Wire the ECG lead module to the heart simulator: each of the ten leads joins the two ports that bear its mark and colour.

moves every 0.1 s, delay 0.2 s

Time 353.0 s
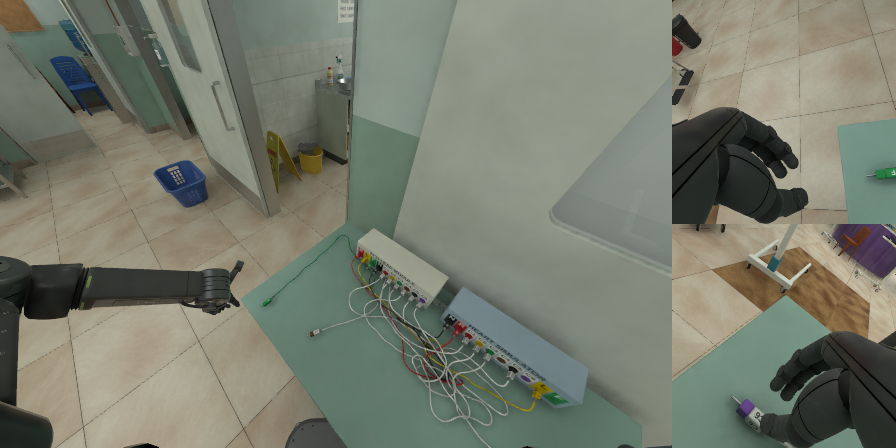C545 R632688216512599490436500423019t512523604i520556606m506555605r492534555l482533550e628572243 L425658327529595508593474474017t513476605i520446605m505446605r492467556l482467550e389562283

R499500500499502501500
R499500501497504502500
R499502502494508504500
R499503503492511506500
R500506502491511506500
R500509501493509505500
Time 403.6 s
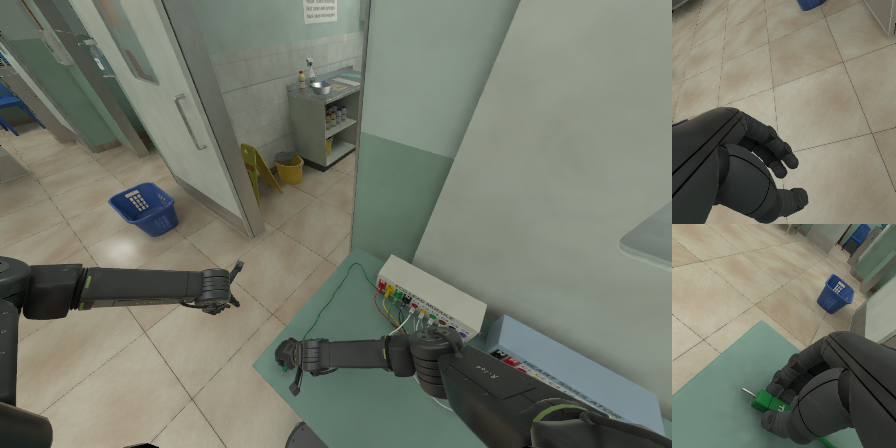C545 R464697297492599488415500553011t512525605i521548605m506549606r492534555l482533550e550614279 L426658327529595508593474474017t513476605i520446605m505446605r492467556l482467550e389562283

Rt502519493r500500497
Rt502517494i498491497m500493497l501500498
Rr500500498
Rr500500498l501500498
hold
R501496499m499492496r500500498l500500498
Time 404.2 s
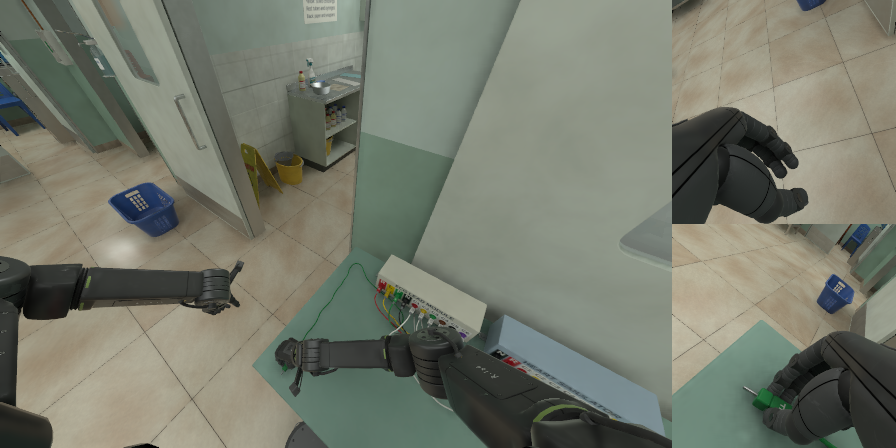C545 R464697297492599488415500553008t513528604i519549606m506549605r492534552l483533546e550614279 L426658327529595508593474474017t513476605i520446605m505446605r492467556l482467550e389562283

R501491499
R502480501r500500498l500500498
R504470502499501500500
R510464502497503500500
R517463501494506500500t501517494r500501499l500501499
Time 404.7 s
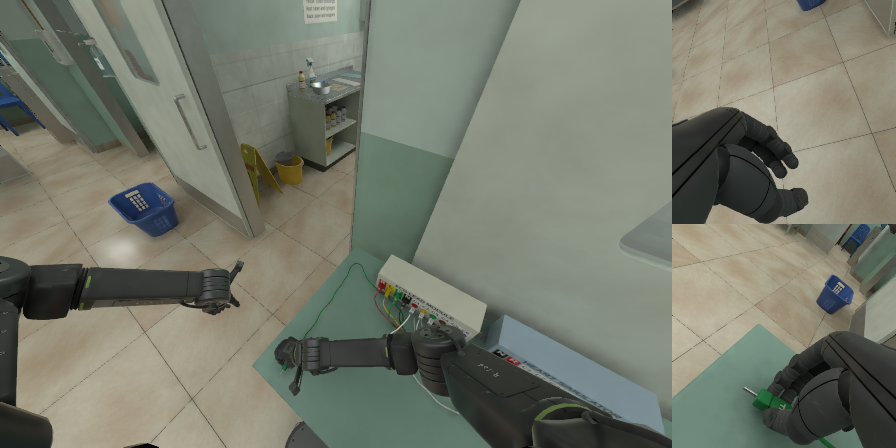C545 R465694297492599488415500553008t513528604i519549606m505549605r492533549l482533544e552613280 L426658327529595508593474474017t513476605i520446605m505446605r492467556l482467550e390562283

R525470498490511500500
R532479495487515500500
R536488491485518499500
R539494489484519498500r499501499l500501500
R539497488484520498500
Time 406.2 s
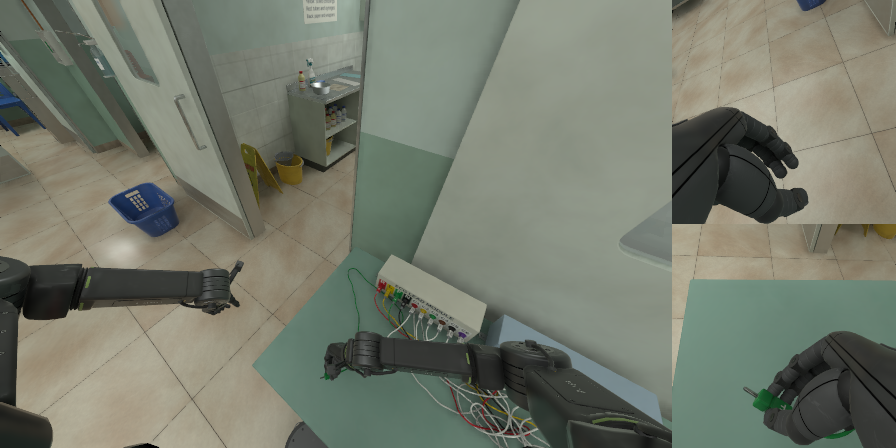C545 R500681287476584452468540586008t512528604i519548606m505549605r491535548l482535543e587610272 L425658327529595508593474474017t513476605i520446605m505446605r492467556l482467550e389562283

R536499488489523495500
R536499487489523494500
R536499487489523494500
R536498487490523494500
R535498488490524493500
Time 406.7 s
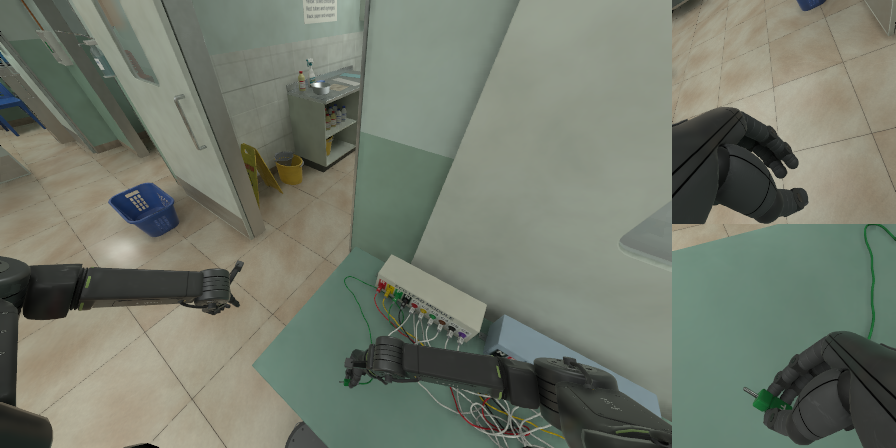C545 R513680283465578448498555584008t512528604i519548606m505549605r491535548l482535543e597608264 L425658327529595508593474474017t513476605i520446605m505446605r492467556l482467550e389562283

R535498487491524493500
R534498487491524493500
R535498487492524493500
R534498487492524492500
R534498487492524492500
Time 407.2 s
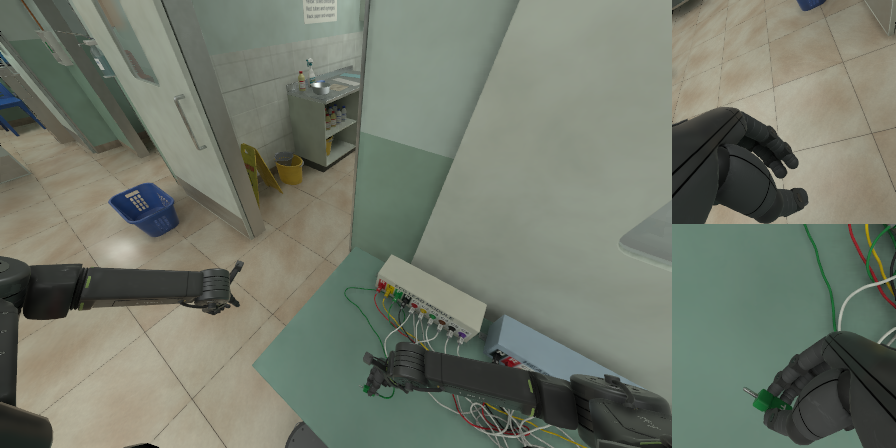C545 R527679278456575451528564572008t512528604i519548606m505549605r491535548l482535543e605605258 L425658327529595508593474474017t513476605i520446605m505446605r492467556l482467550e389562283

R533498487493524492500
R534498488493524492500
R533498487494524491500
R533498487494524491500
R532498487495523491500
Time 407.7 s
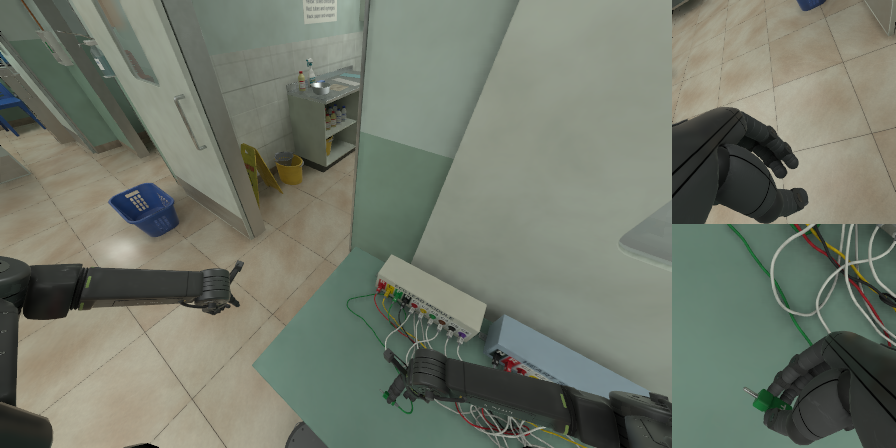C545 R539678274449575459555566551008t512528604i519548606m505549605r491535548l482535543e612600251 L425658327529595508593474474017t513476605i520446605m505446605r492467556l482467550e389562283

R532498487495523491500
R532498487495523490500
R532497487495524490500
R532497487496524490500
R532497487497524489500
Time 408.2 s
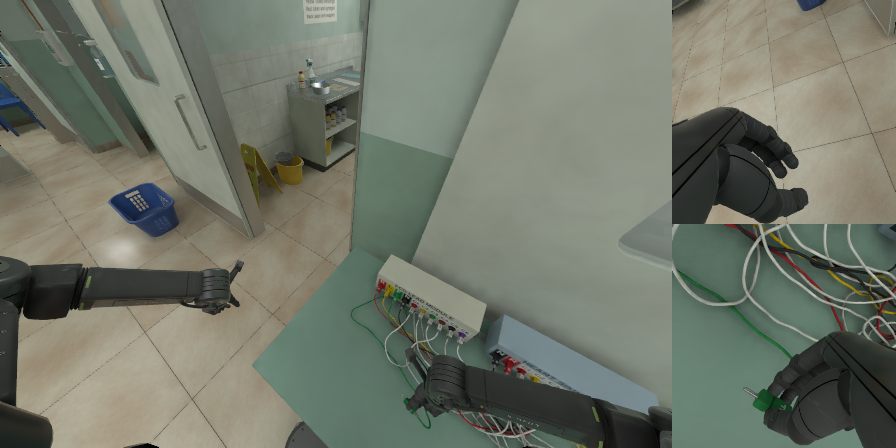C545 R552678270447579470575560526008t512528604i519548606m505549605r491535548l482535543e617595246 L425658327529595508593474474017t513476605i520446605m505446605r492467556l482467550e389562283

R532497486497524489500
R532497487498524488500
R532497486498523488500
R532497487498523488500
R531497487498523487500
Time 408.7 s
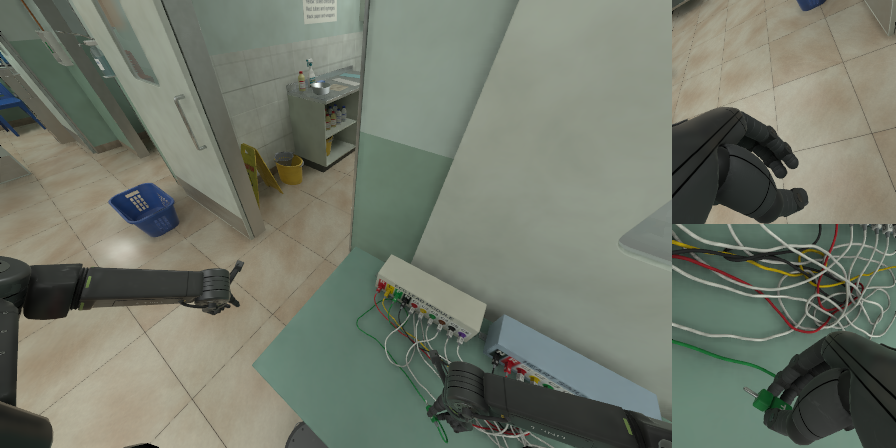C545 R564677265451586483587549497008t512528604i519548606m505549605r491535548l482535543e621590242 L425658327529595508593474474017t513476605i520446605m505446605r492467556l482467550e389562283

R532498487499523487500
R531498486499523486500
R532497487500522486500e506488500
R531497486500522486500e505488501
R532497487501522485500e505489501
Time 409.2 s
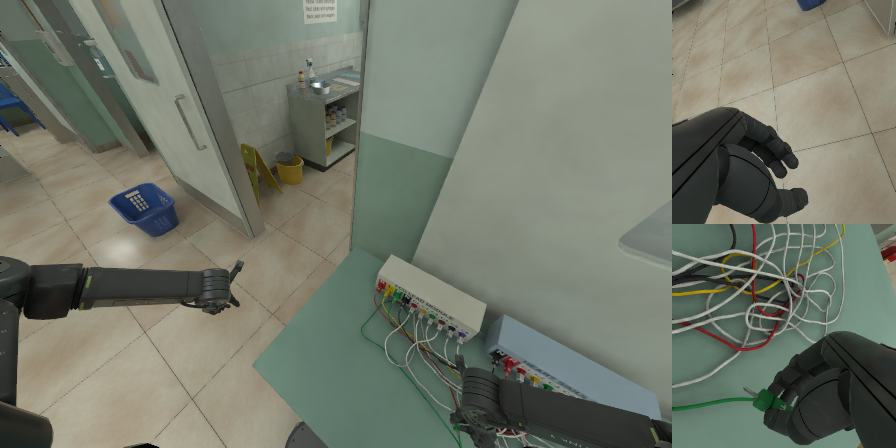C545 R577676261463593495589534469008t512528604i519548606m505549605r491535548l482535543e623585240 L425658327529595508593474474017t513476605i520446605m505446605r492467556l482467550e389562283

R532497487501522484500e504490503
R532498487502521484500e504489507
R531498487502521484500e504488512
R531498487502520483500e503489515
R532497487502520483500e502490515
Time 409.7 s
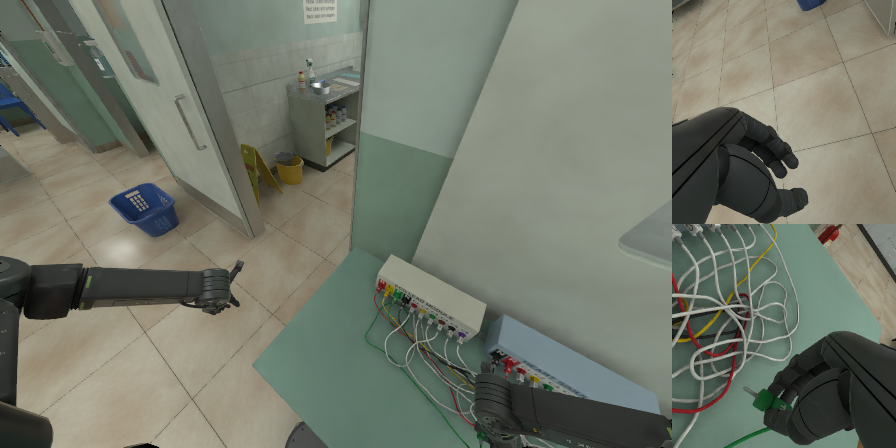C545 R589676257482598505581517444008t512528604i519548606m505549605r491535548l482535543e625581240 L425658327529595508593474474017t513476605i520446605m505446605r492467556l482467550e389562283

R533497487503519483500e502491511
R533498486503519485500
R535500486502517487500
R537501485501516491500
R540502484500514494500
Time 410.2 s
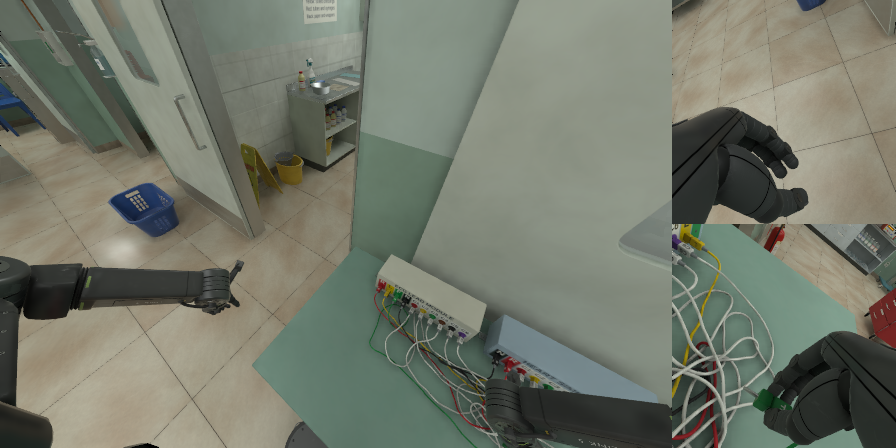C545 R604675251507599510564503424008t512528604i519548606m505549605r491535548l482535543e627576244 L425658327529595508593474474017t513476605i520446605m505446605r492467556l482467550e389562283

R542503484500513497500
R544503483500512499500
R544504483500512500500
R544503483500512500500
R545503483500512500500
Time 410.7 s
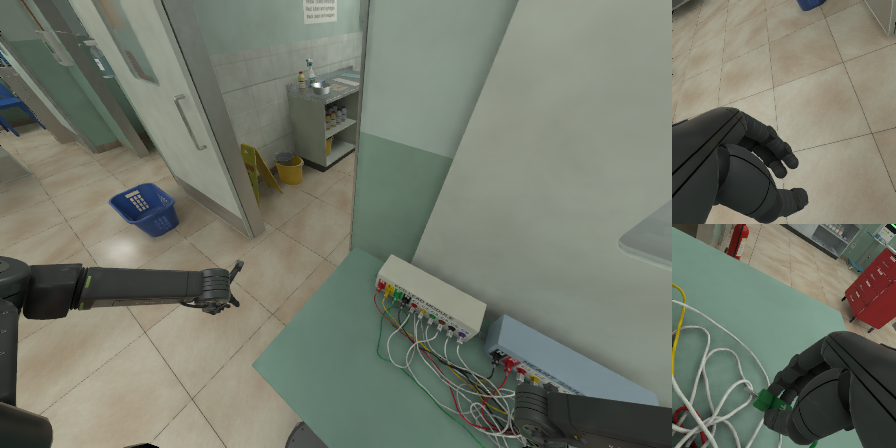C545 R618676246514599508551500414008t512528604i519548606m505549605r491535548l482535543e629571242 L425658327529595508593474474017t513476605i520446605m505446605r492467556l482467550e389562283

R545503483500512500500
R545503484500512500500
R544503484501512500500
R545503484500512499500
R544503483500512499500
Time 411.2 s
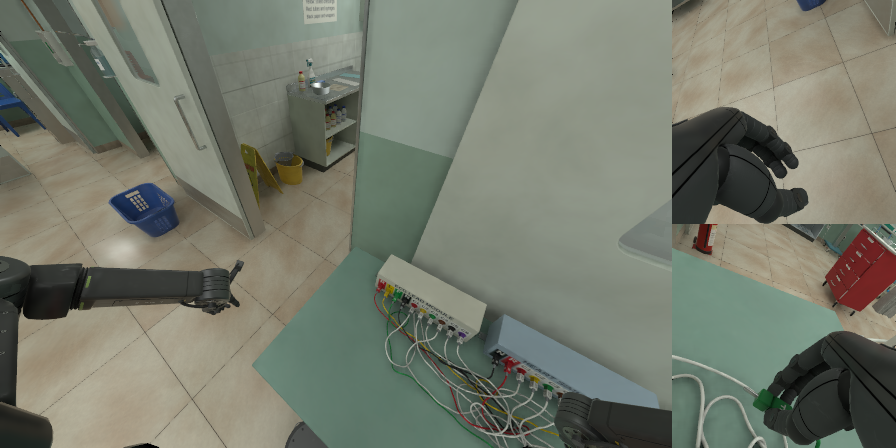C545 R636678240514599506537500407008t512528604i519548606m505549605r491535548l482535543e630566239 L425658327529595508593474474017t513476605i520446605m505446605r492467556l482467550e389562283

R544504483500512499500
R544504483500512500500
R542503484501511500500
R531502488501508500500
R518500493
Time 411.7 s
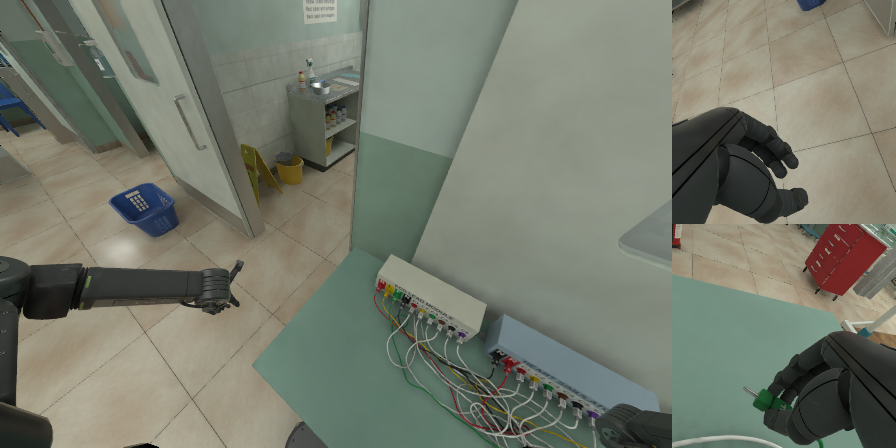C545 R653680233515599503521500402008t512528604i519548606m505549605r491535548l482535543e630565238 L425658327529595508593474474017t513476605i520446605m505446605r492467556l482467550e389562283

hold
hold
R500499499
hold
R502500498500501499500
R512501495500503500500
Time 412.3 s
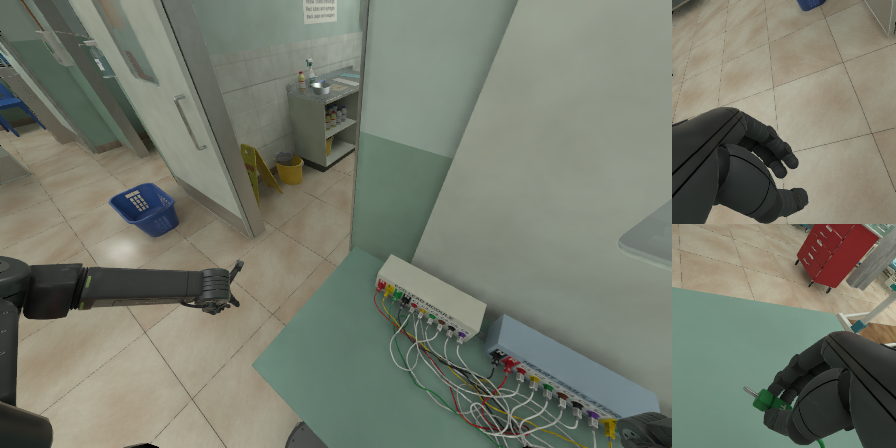C545 R659680231515599503516501401008t512528604i519548606m505549605r491535548l482535543e630567238 L425658327529595508593474474017t513476605i520446605m505446605r492467556l482467550e389562283

R523502491500505500500
R528502490499503500500
R527502491499499500500
R519501495499491499500t503516494i499490496m500493497r500501499
R511500499499484499500
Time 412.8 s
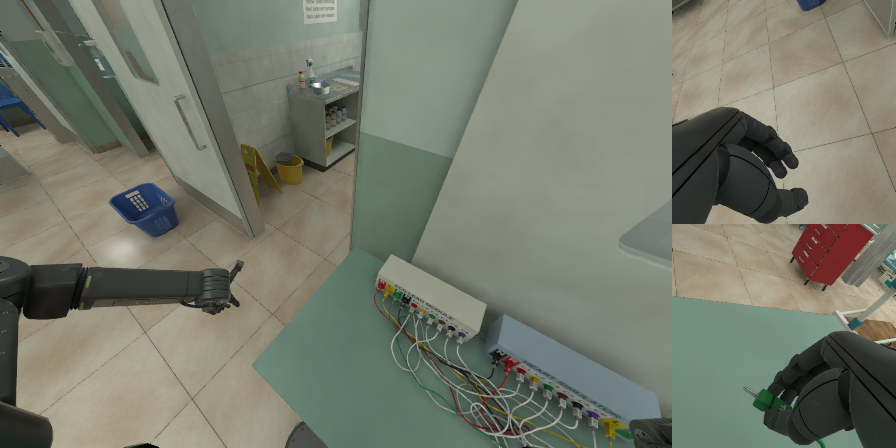C545 R665681229516599502512500401008t512528604i519548606m505549605r491535548l482535543e629569239 L425658327529595508593474474017t513476605i520446605m505446605r492467556l482467550e389562283

R505499501499479499500
R502499503499476499500
R500499504500475499500
R499499504500475499500
R499499505500475499500
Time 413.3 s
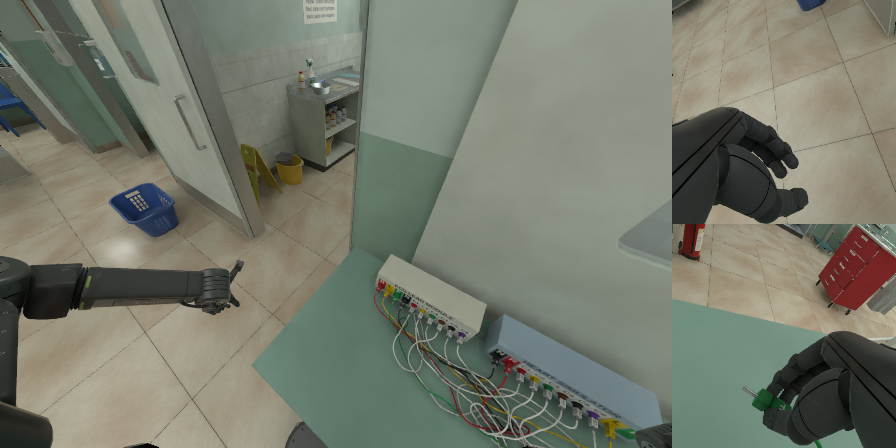C545 R670681229516599504537498407008t512528604i520548605m506549605r491536547l482535543e629569238 L425658327529595508593474474017t513476605i520446605m505446605r492467556l482467550e389562283

R499499505499475499500
R499500505499474499500
R499500505499474499500
R500503506500476499500
R501507508500478499500
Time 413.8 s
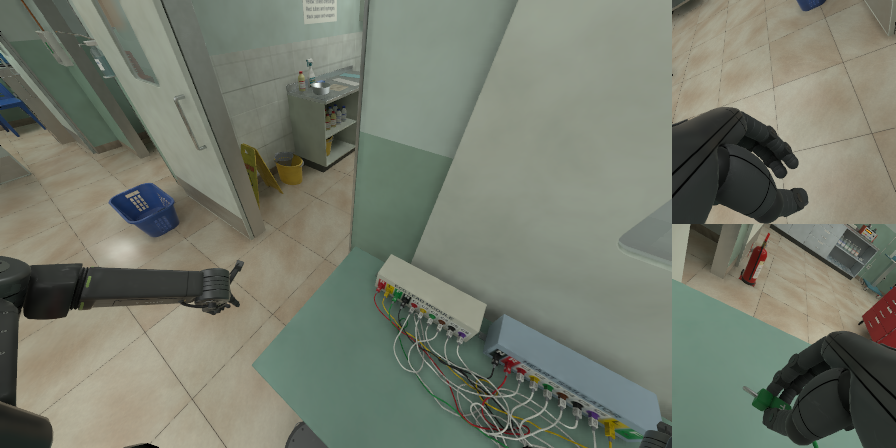C545 R670681231515599508563497422008t512528604i520548605m506549605r491536547l482535543e629568237 L425658327529595508593474474017t513476605i520446605m505446605r492467556l482467550e389562283

R504513511500483500500
R506517512500488500500
R507517511
R505515509
R503509505
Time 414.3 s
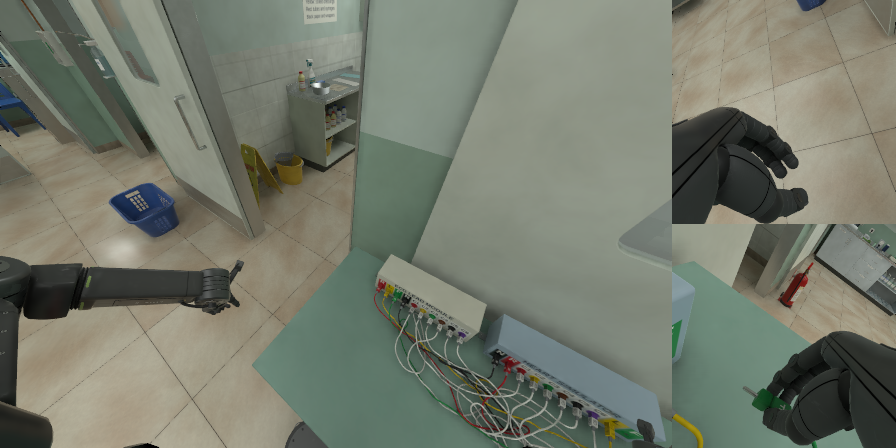C545 R671685235512599511580496440008t512528604i520548605m506549605r491536547l482535543e629571237 L425658327529595508593474474017t513476605i520446605m505446605r492467556l482467550e389562283

hold
R500501500
hold
hold
hold
hold
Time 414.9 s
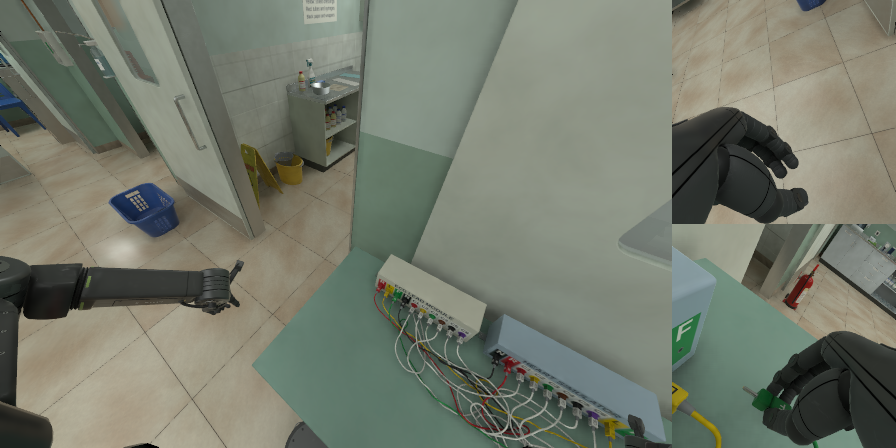C545 R672688237512599511581496442008t512528604i520548605m506549605r491536547l482535543e627575238 L425658327529595508593474474017t513476605i520446605m505446605r492467556l482467550e389562283

hold
R498499499
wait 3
R502500503
R506501509
R512503518500501500500
R518504525500502499500
R519504527
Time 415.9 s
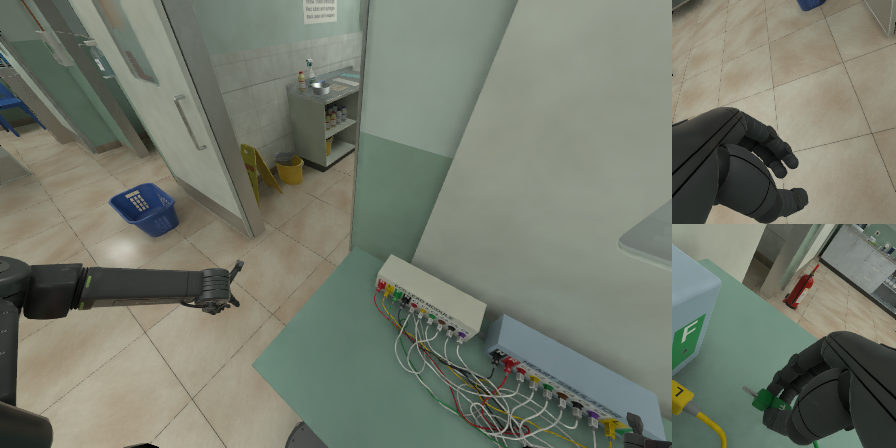C545 R673689239512599511581496442008t512528604i520548605m506549605r491536547l482535543e627576239 L425658327529595508593474474017t513476605i520446605m505446605r492467556l482467550e389562283

R518503525500502499500
R514501520
R512500515500501500500
R508499510
R505499507
